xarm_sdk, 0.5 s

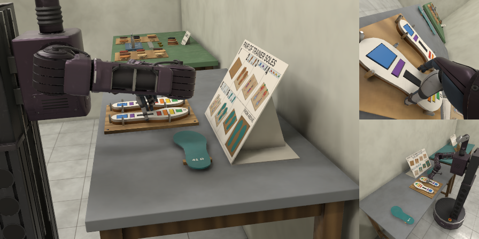R 293 227 36, 21 -3 -98, 18 98 0, 74, tips 13 -3 105, 20 82 107, 5 85 105, -9 36 47, -18 35 43. Base. Camera 252 -1132 502, 10 93 -34, 99 -13 -5
arm.set_servo_cartesian([292.6, 226.9, 35.8, 179.8, 12.3, 169.7])
arm.set_gripper_position(782)
arm.move_thumb(13.2, -3.1, 105.1)
arm.move_index(19.7, 82.0, 106.5)
arm.move_middle(5.4, 85.2, 105.4)
arm.move_ring(-8.8, 35.7, 47.0)
arm.move_little(-18.3, 34.9, 43.0)
base.move(0.0, 0.0, 0.0)

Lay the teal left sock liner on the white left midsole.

arm.set_servo_cartesian([292.2, 227.6, 41.6, 179.8, 12.3, 169.7])
arm.set_gripper_position(850)
arm.move_thumb(12.2, -8.6, 103.9)
arm.move_index(19.7, 87.0, 105.5)
arm.move_middle(5.5, 87.9, 105.3)
arm.move_ring(-8.7, 34.2, 54.4)
arm.move_little(-18.3, 32.9, 47.0)
base.move(0.1, -0.1, 0.0)
